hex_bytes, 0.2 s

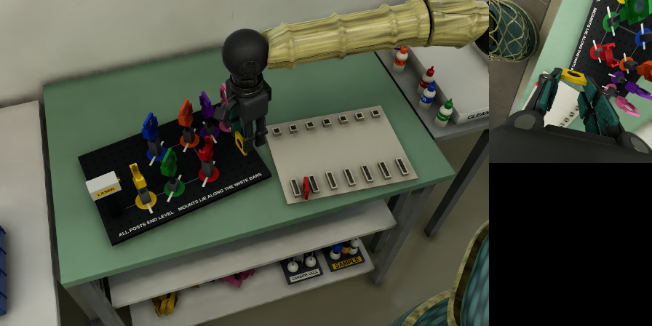R -3 835 674, 1 100 0, -50 0 86, 40. Camera 1849, -1 81 58, 100 1 0

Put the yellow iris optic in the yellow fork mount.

A528DE7EC804813810AC6
